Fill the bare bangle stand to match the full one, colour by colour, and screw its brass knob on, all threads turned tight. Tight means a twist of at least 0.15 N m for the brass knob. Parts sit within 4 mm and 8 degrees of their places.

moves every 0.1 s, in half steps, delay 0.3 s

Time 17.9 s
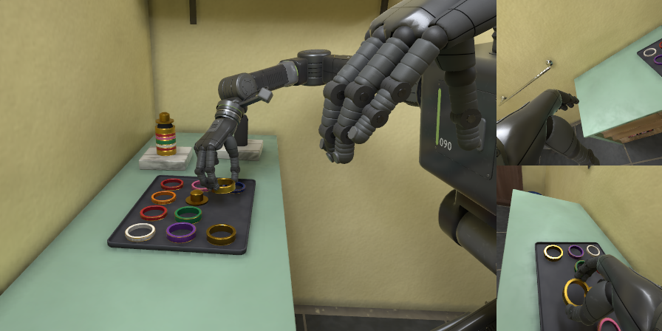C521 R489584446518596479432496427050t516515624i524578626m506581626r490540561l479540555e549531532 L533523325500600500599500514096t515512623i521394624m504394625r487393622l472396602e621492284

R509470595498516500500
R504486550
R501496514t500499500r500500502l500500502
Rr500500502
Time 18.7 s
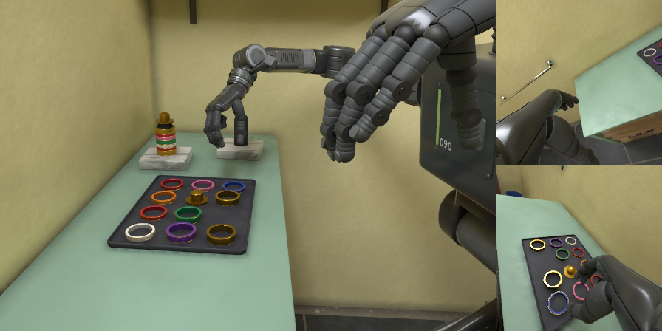C521 R491569472515595474421496439043t515518625i524576626m506576625r490541564l478539558e567529542 L533522325500600500599500514096t515512623i521394624m504394625r487393622l472396602e621492284

R500538452502494502500
R499552438502492502500
R499556432504490502500
R499554436502492500500
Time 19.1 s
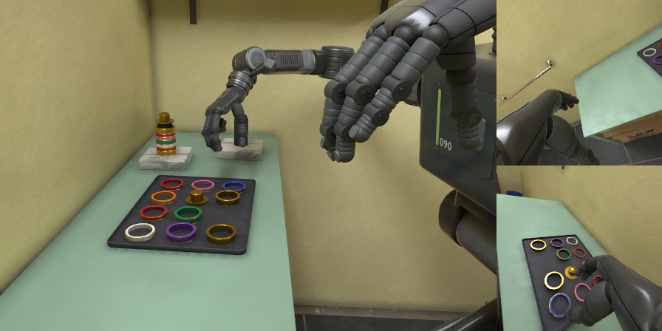C521 R491572469515595474421496439061t515509625i524585626m506585625r490541566l479539559e565529541 L533522325500600500599500514096t515512623i521394624m504394625r487393622l472396602e621492284

R500544446502494500500
R501530462
R500518476
R501510488
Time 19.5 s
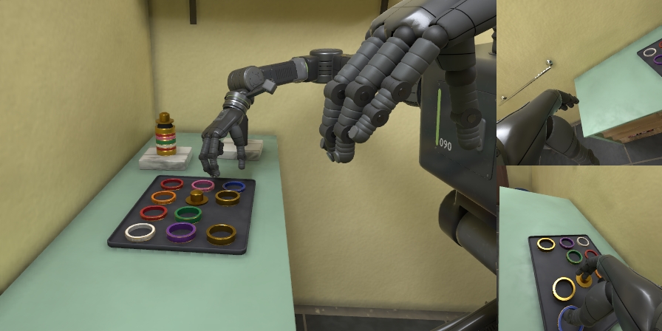C521 R491582458516596477425497434065t515507625i524586626m507586625r490541566l479539559e557531537 L533523325500600500599500514096t515512623i521394624m504394625r487393622l472396602e621492284

hold
hold
hold
R502506500
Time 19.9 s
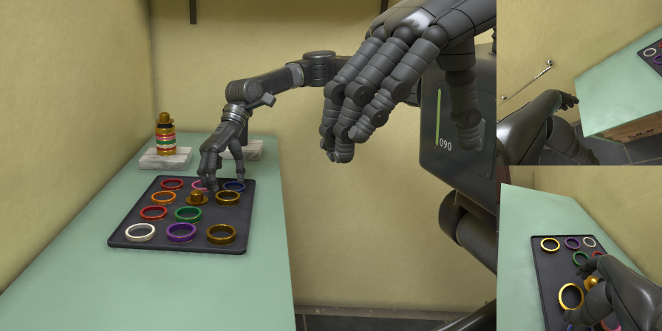C521 R490588451517596478426497433065t515507625i524586626m507586625r490541566l479539559e553533534 L533523325500600500599500514096t515512623i521394624m504394625r487393622l472396602e621492284

R502516500
R502526500e496498498
R500528502500500502500e500502500
R500524500
R502520500
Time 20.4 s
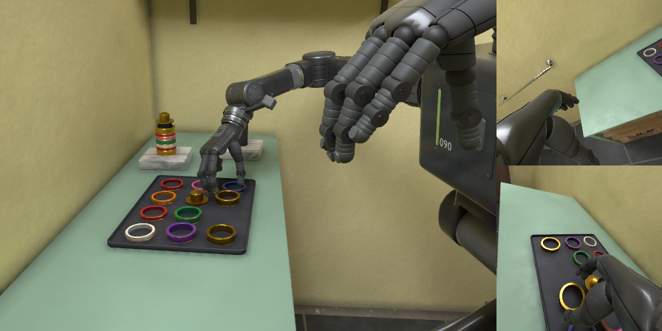C521 R490589451517596478426497433065t515507625i524586626m507586625r490541566l479539559e553533534 L533523325500600500599500514096t515512623i521394624m504394625r487393622l472396602e621492284

R502514500
hold
R500502500
Rt500501500
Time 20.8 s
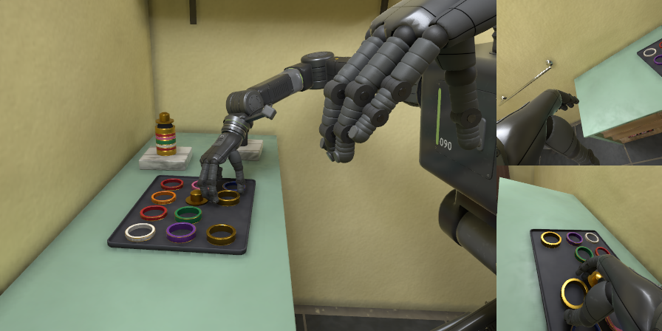C521 R490595451516596478426497433065t515507625i524586626m507586625r490541566l479539559e552534534 L533522325500600500599500514096t515512623i521394624m504394625r487393622l472396602e621492284

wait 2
Rt500505500i500495500m500494500
Rt500511500i500490500m500490500
Rt500503500i500499500m500498500r500500499
Rt500506500i500498500m500498500r500500497l500500498
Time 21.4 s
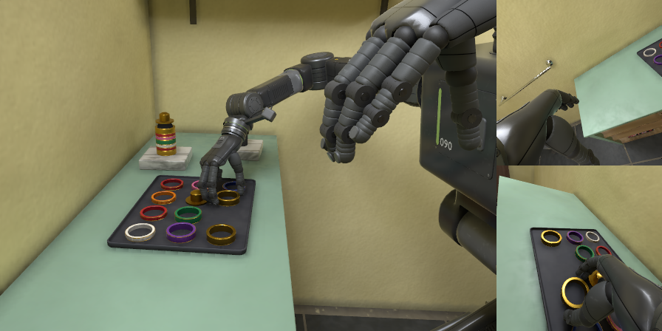C521 R490596451516596478426497433065t515506625i524586626m507586625r490541566l479539559e552534534 L533523325500600500599500514096t515512623i521394624m504394625r487393622l472396602e621492284

R502496500t500506500m500498500
R502486500r500500497l500500497
R502466502t500505499i499497499m499496499r500500497
R502446506500502500500t500505499i499496499l500500498
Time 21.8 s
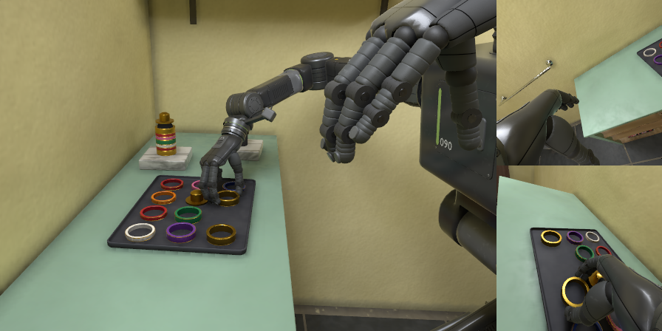C521 R490596451516596478426496433055t516511625i524582626m507581625r490541565l479540559e552535534 L533523325500600500599500514096t515512623i521394624m504394625r487393622l472396602e621492284

R503430520500504500500r499500497l500501498
R505422544498508498500t500506500i500497500m500497500r499501498l500501498
R507426573498512498500
R509440597498514498500
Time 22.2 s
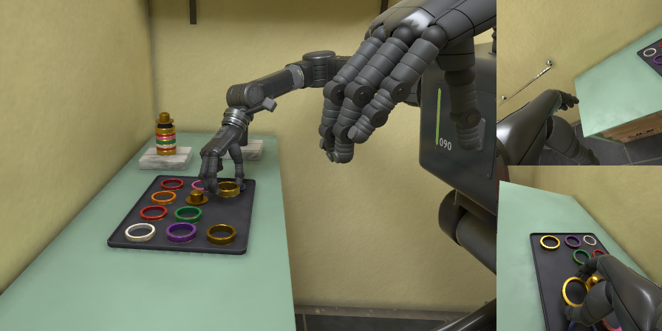C521 R490589451516596478426497433052t516513624i523580625m506579625r491541561l479540555e553533535 L533523325500600500599500514096t515512623i521394624m504394625r487393622l472396602e621492284

R510454611498516498500
R507458617496518498500
R507460617496518498500
R508462615498518498500
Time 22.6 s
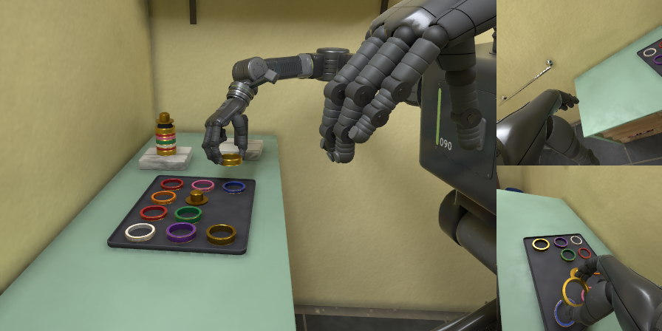C521 R491575467515596475420497440052t515513625i524580625m506579625r490541559l478541554e563530540 L533523325500600500599500514096t515512623i521394624m504394625r487393622l472396602e621492284

R510462615498520498500
R510460613498520498500
R509462617498518498500
R508466615498518498500
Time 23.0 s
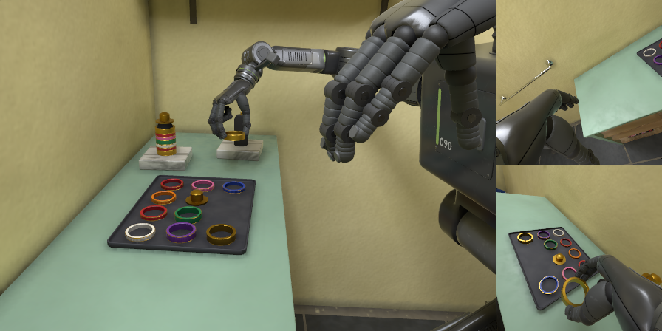C521 R493568490512595471413496451051t515513625i524580625m506579625r490541559l478541554e577530546 L533522325500600500599500514096t515512623i521394624m504394625r487393622l472396602e621492284

R507474617498516498500
R507486617498516498500e520506505
R508496609498514498500e514506503
R508506589500510498500e508504503
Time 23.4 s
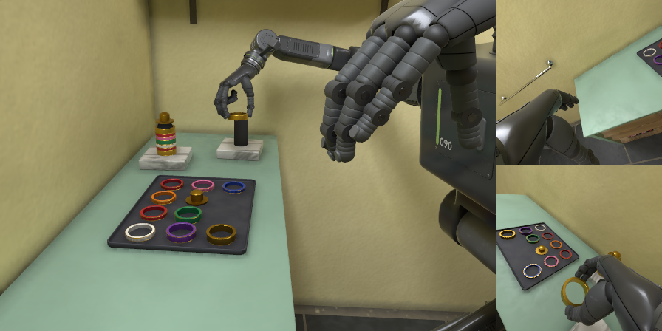C521 R494561510510594468408496461051t515513625i524580625m506579625r490541559l478541554e586530548 L533522325500600500599500514096t515512623i521394624m504394625r487393622l472396602e621492284

R505506569500506500500e504500502
R505508546500504500500e500500502
R502506526e498500502
R501502510e498500502
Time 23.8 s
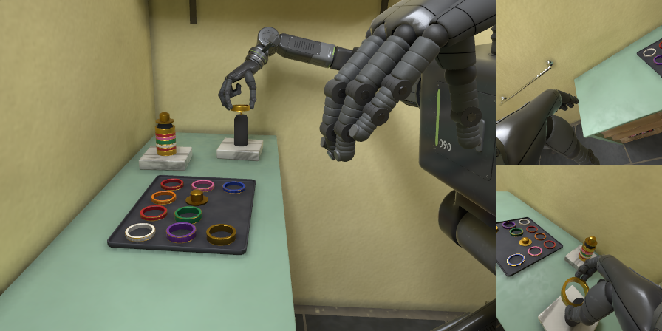C521 R496561534507594466404497471051t515513625i524580625m506579625r490541559l478541554e590531548 L533522325500600500599500514096t515512623i521394624m504394625r487393622l472396602e621492284

R500498500502500500500e498500502
Re500500500
hold
R500498498t499506499m501497499r500501499
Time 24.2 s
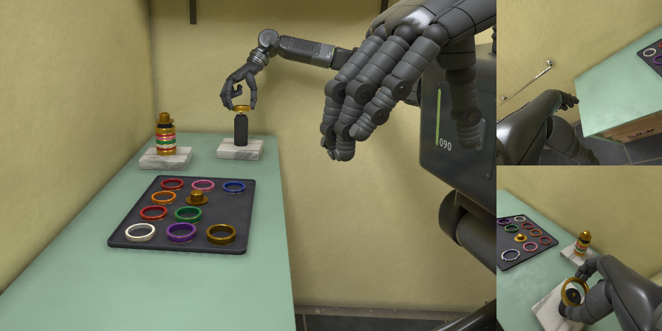C521 R496562539507594466404497472051t515513625i524580625m506579625r490541559l478541554e590531548 L533522325500600500599500514096t515512623i521394624m504394625r487393622l472396602e621492284

hold
R498498498
R498498496
hold
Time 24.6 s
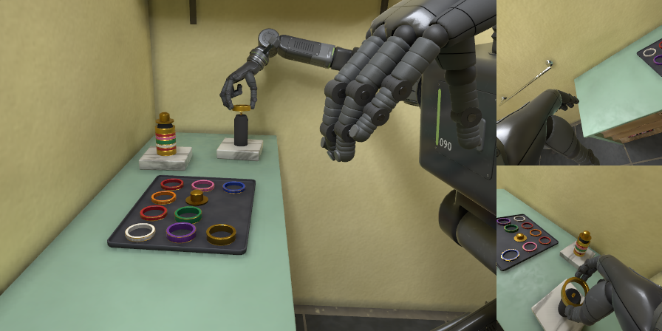C521 R496562539507594466404497472051t515513624i524580625m507579625r490542559l478541554e590531548 L533522325500600500599500514096t515512623i521394624m504394625r487393622l472396602e621492284

hold
hold
R500506498
R502514498
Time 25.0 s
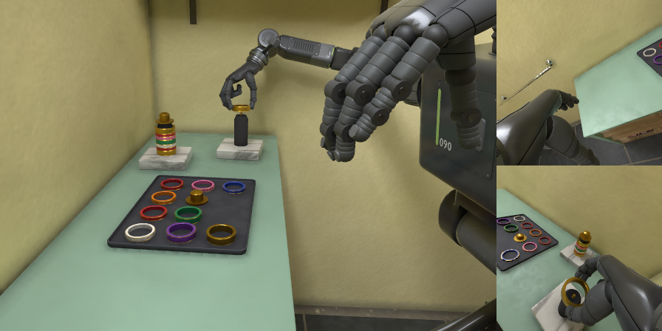C521 R496562538507594466404497472051t514513624i524579625m507579625r490542559l478541554e589531548 L533522325500600500599500514096t515512623i521394624m504394625r487393622l472396602e621492284

R502528498
R502540498t501506500
R502554498
R500560498
R500564498
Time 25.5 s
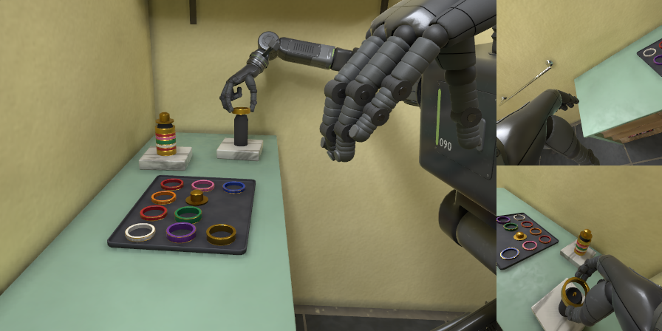C521 R496565538507594466404497472051t514513624i524579625m507579625r490542559l478541554e590531548 L533522325500600500599500514096t515512623i521394624m504394625r487393622l472396602e621492284

R500564498
R500558500
R500550500
R500534498
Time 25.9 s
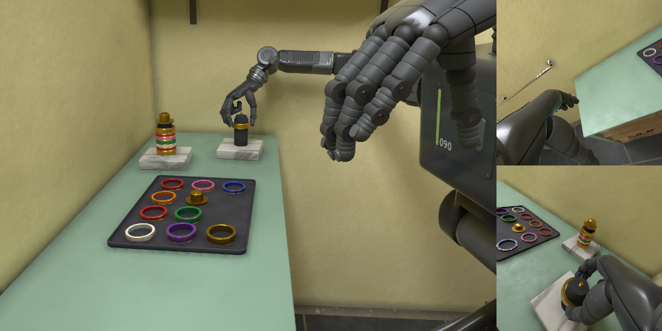C521 R496577538507594466404497472052t515513624i524579625m507579625r490542559l478541554e591531548 L533522325500600500599500514096t515512623i521394624m504394625r487393622l472396602e621492284

R500524498
hold
R500502498
hold
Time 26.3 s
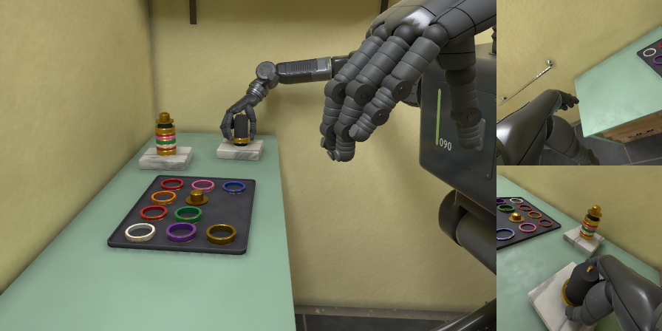C521 R496587539507594466404497472052t515513624i524579625m507579625r490542559l478541554e590531548 L533522325500600500599500514096t515512623i521394624m504394625r487393622l472396602e621492284

hold
Rt501505500i500498500m499498500
R500496498t500502500i500499500m500499500
R500494498t500499500i500501500m500501500
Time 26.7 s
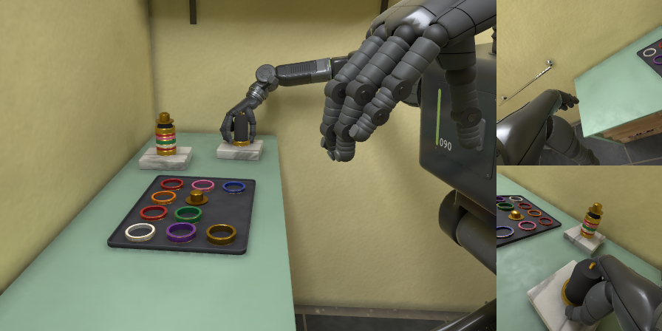C521 R496589538507594466404497472051t515513624i524579625m507579625r490542559l478541554e590532548 L533522325500600500599500514096t515512623i521394624m504394625r487393622l472396602e621492284

R500490498t500499500i500501500
R500480498t500498500i500502500m500502500
R500464498t500497500i500503500m500503500
R500438500t500495500i500505500m500505500r500500501l500500501
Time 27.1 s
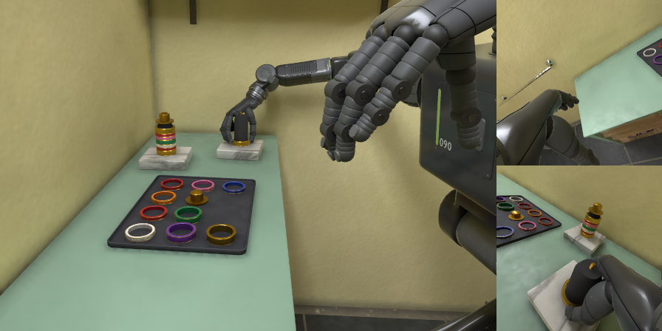C521 R496589538507594466404497472053t515512625i524580625m507580625r490542559l478541554e590532548 L533522325500600500599500514096t515512623i521394624m504394625r487393622l472396602e621492284

R500416498r500498503l500500502
R498396498t500498500i500503500m500503500r500499504
R497394492502498500500r500499505l500500502
R486416475504494500500
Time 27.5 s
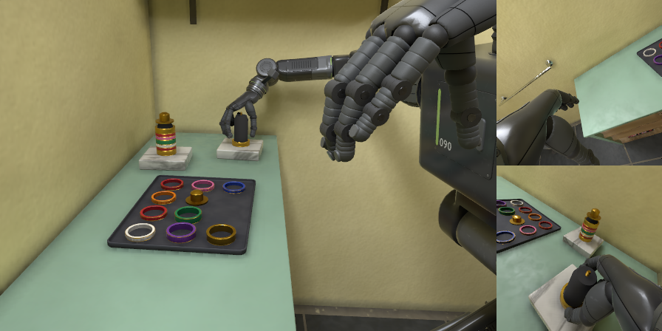C521 R496582538507594466404497472060t515509625i524584625m507583625r490542559l478541554e591531548 L533522325500600500599500514096t515512623i521394624m504394625r487393622l472396602e621492284

R471446452504492502500l500500502
R457486427506488502500r500500501
R448514410510484505500r500500501
R443530402512482505500
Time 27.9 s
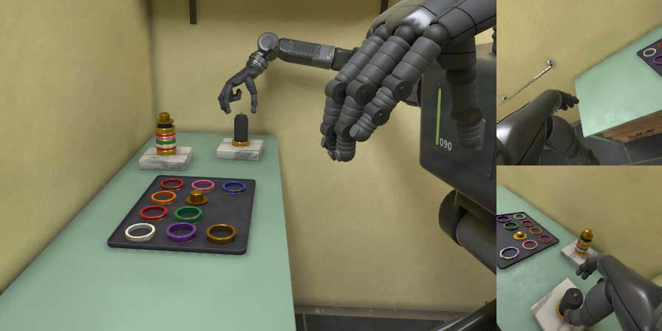C521 R496565538506594467404497472064t515507625i524586625m507586625r490540564l478541556e589530548 L533522325500600500599500514096t515512623i521394624m504394625r487393622l472396602e621492284

R441532399512482507500l501499501e437494485
R443532400512480507500e433492481
R443530402514480507500e433490477
R445532404514480507500l500499501
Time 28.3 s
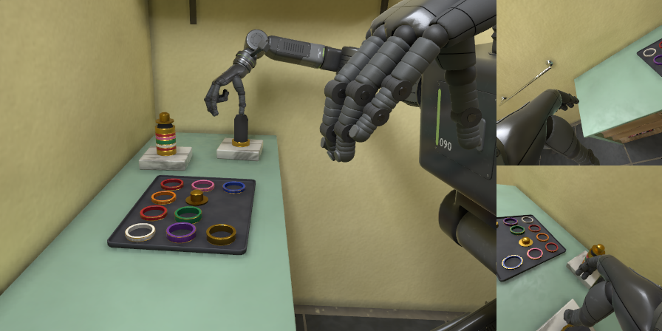C521 R486564521507596474408496461065t515507625i524586625m507586625r490540566l478541558e580530546 L533522325500600500599500514096t515512623i521394624m504394625r487393622l472396602e621492284

R443528402514480507500
R445530402512480507500
R445532402512482507500
R449538408512484507500
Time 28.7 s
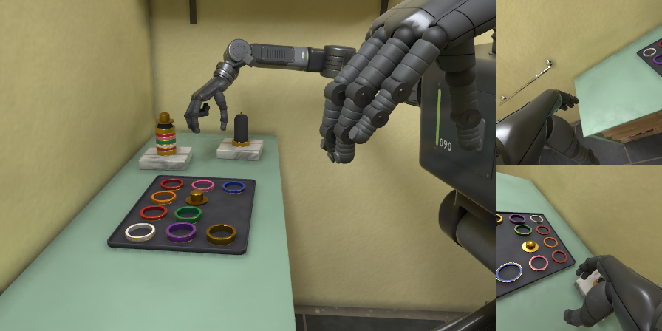C521 R476570504507598482413497450065t515507625i524586625m507586625r490540566l479540559e566529542 L533523325500600500599500514096t515512623i521394624m504394625r487393622l472396602e621492284

R450542412510486507500
R461542429508490505500
R470538446506492504500e457506461
R481530464
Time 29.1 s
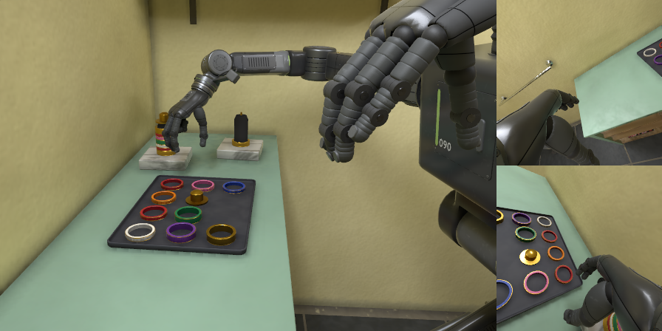C521 R464577485504600491421498439065t515507625i524586625m507586625r490540566l478539560e550529532 L533522325500600500599500514096t515512623i521394624m504394625r487393622l472396602e621492284

R488520477
R495510490500500500500
hold
R502498500
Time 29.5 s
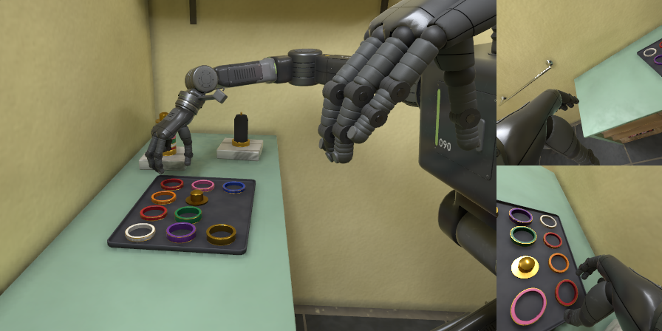C521 R456586471502600497426499433065t515507625i524586625m507586625r490540566l478539560e541531524 L533523325500600500599500514096t515512623i521394624m504394625r487393622l472396602e621492284

hold
hold
hold
hold
R504498502
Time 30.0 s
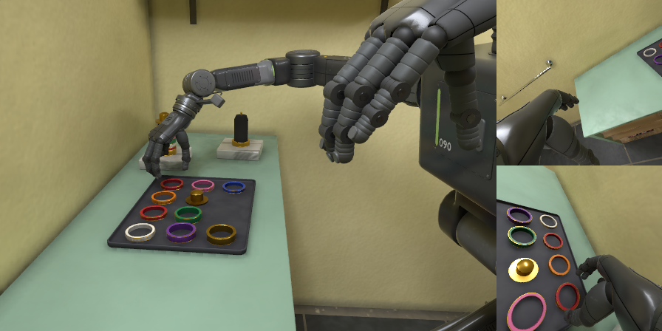C521 R455588469502600497426499433065t515507625i524586625m507586625r490540566l478539560e539532523 L533523325500600500599500514096t515512623i521394624m504394625r487393622l472396602e621492284

hold
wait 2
R500506502
R500516502
R500526500
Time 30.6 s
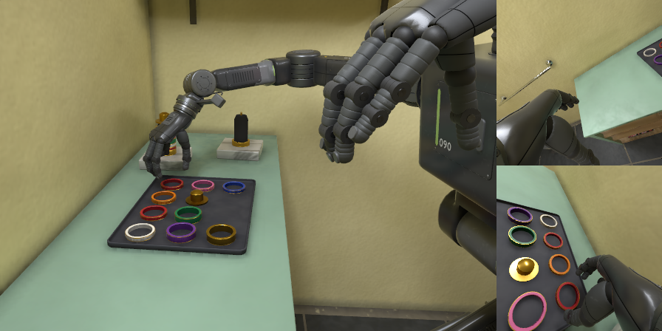C521 R455588470502600497426499433065t515507625i524586625m507586625r490540566l478539560e540532523 L533523325500600500599500514096t515512623i521394624m504394625r487393622l472396602e621492284

R500528500
R502526500
R502520500
R502514500
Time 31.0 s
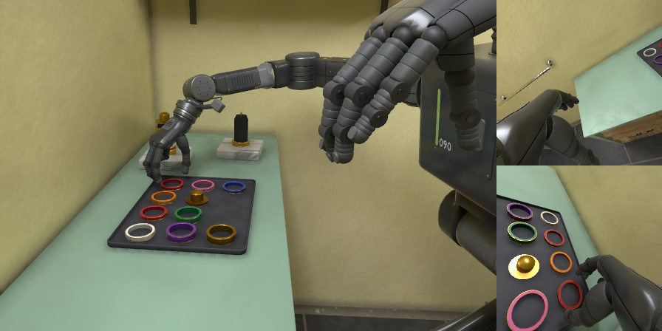C521 R455592470502600497426499433065t515507625i524586625m507586625r490540566l478539560e539533523 L533523325500600500599500514096t515512623i521394624m504394625r487393622l472396602e621492284

R502508500
R502502500
hold
hold
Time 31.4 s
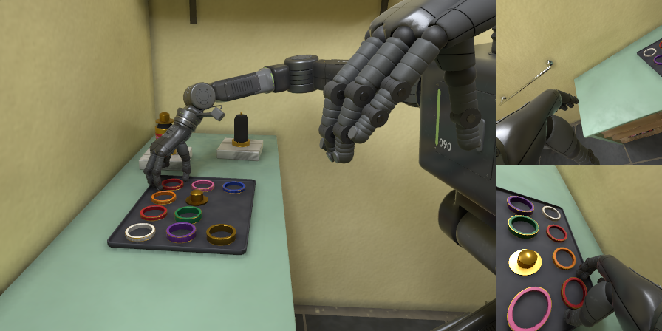C521 R455596470502600497426499433065t515507625i524586625m507586625r490540566l478539560e539535523 L533523325500600500599500514096t515512623i521394624m504394625r487393622l472396602e621492284

Rt500505500i500495500m500495500
Rt500511500m500490500
Ri500495500m500495500
Rt500504500i500495500m500495500
Rt500498500i500495500m499500500
Rt500501500i500499500m500499500
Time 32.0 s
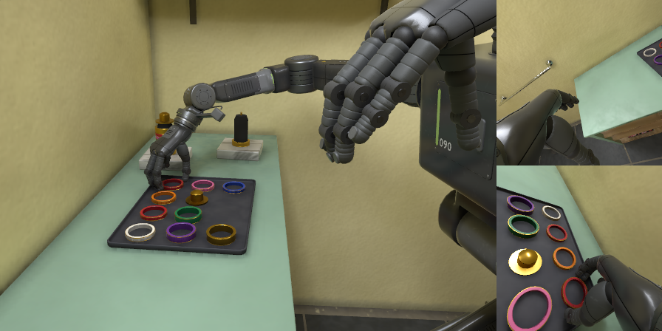C521 R455596470502600497426499433057t515510625i524583625m507582625r490540566l478539560e539535522 L533523325500600500599500514096t515512623i521394624m504394625r487393622l472396602e621492284

Rt500506500m500498500r500500497l501501498
Rt500507499
R502494500i499499500r500500497l501500497
R500486500i499497500m500496500r500500497l500500498
R500468500l500500498
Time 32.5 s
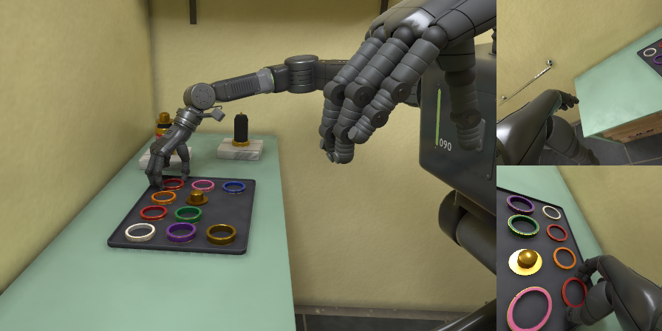C521 R455596470502600497426499433053t515512625i524580625m506580625r490540564l479539558e539535522 L533523325500600500599500514096t515512623i521394624m504394625r487393622l472396602e621492284

R502448500t500505500m500496499r500501498l500501498
R508428507e511468511
R515414519498500500500e517464517
R527416542t500507500r500501498l500500499e532468530
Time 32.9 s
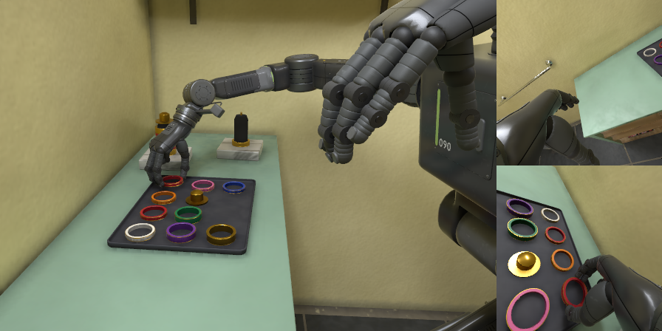C521 R455592470502600497426499433052t515513624i523580625m506579626r490540561l479540556e539535523 L533523325500600500599500514096t515512623i521394624m504394625r487393622l472396602e621492284

R541428567498502500500
R552442586498502498500
R557452594496502498500
R559460595
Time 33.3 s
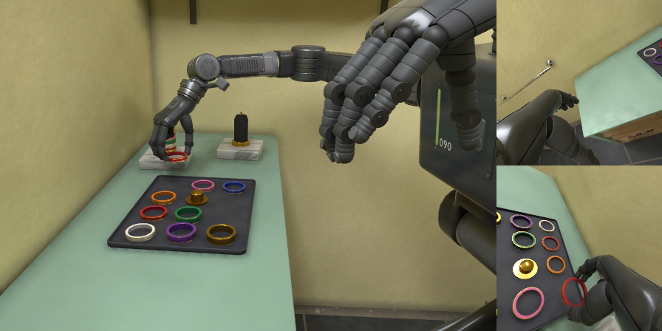C521 R458577475502600496426499433051t515513625i523579625m506579625r490542559l478540554e543528526 L533523325500600500599500514096t515512623i521394624m504394625r487393622l472396602e621492284

R559462595498500498500
R559460595498500498500
R559460595498502498500
R559464595498502498500
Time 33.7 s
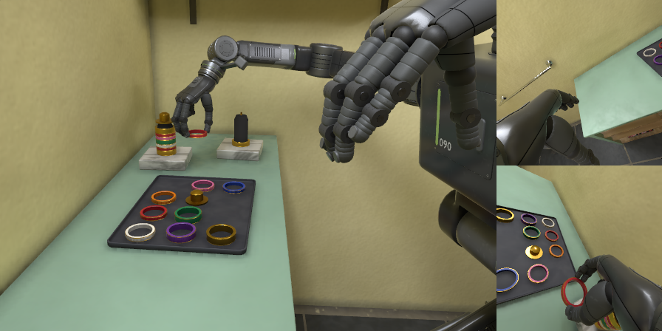C521 R469568494502600494425498434051t515513625i523580626m506579625r490542559l478540554e556527537 L533522325500600500599500514096t515512623i521394624m504394625r487393622l472396602e621492284

R559468597498502496500
R559478597
R559492597498500498500
R554504586498500498500
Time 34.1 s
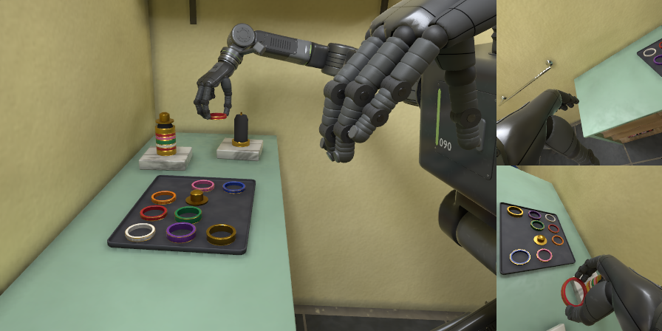C521 R481561513503600492424497435051t515513625i523580626m506579625r490542559l478540554e569528543 L533522325500600500599500514096t515512623i521394624m504394625r487393622l472396602e621492284

R545512573
R534514553
R524512534
R513506521
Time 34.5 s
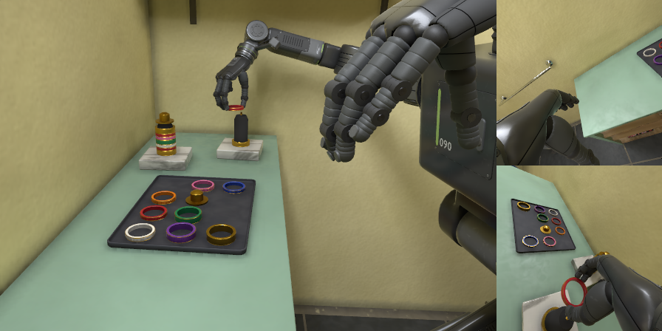C521 R492560532505599491424498435051t515513625i523580626m506579625r490542559l478540554e580529546 L533522325500600500599500514096t515512623i521394624m504394625r487393622l472396602e621492284

R505502508
hold
hold
hold
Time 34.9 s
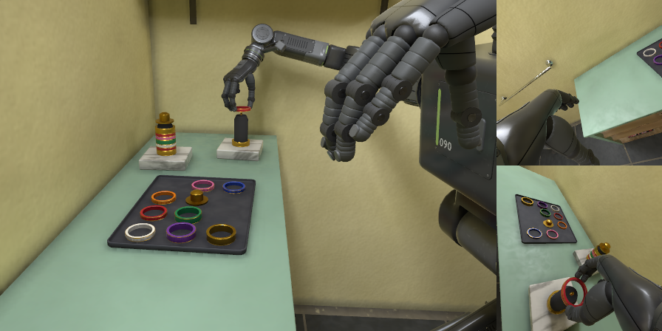C521 R496562538505599491424498435051t515513625i523580626m506579625r490542559l478540554e584530547 L533522325500600500599500514096t515512623i521394624m504394625r487393622l472396602e621492284

hold
hold
R498496496
hold
R498498496
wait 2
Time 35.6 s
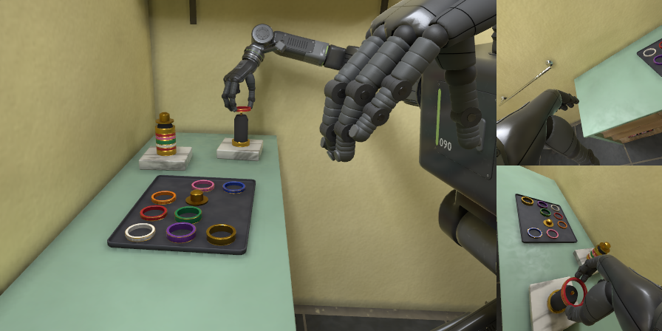C521 R496562538505599491424498435051t515513625i523580626m506579625r490542559l478540554e584530547 L533522325500600500599500514096t515512623i521394624m504394625r487393622l472396602e621492284

hold
R500502498
R500510498
R500524498
R500534498
R500546498498500500500
